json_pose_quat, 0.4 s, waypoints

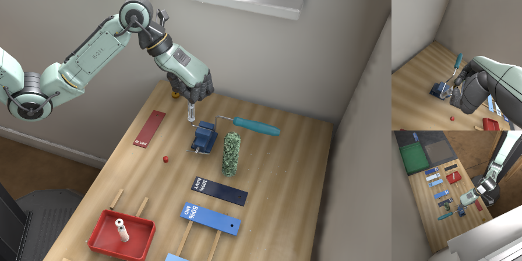R 634 58 178, 0 0 -100, 88 -47 0, 2, tips 22 39 129, 25 67 131, 8 53 82, -13 49 73. Base. Camera 611 -632 859, 3 64 -76, 100 -6 -1
{"arm": {"position": [0.634, 0.058, 0.178], "rotation": [0.000, -0.857, -0.515, 0.000], "gripper": 0.002, "thumb": [0.022, 0.039, 0.129], "index": [0.025, 0.067, 0.131], "middle": [0.008, 0.053, 0.082], "ring": [-0.013, 0.049, 0.073]}, "base": [0.000, 0.000, 0.000]}

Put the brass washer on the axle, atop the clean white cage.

{"arm": {"position": [0.634, 0.058, 0.174], "gripper": 0.000, "thumb": [0.022, 0.042, 0.128], "index": [0.025, 0.064, 0.130], "middle": [0.008, 0.053, 0.081]}}
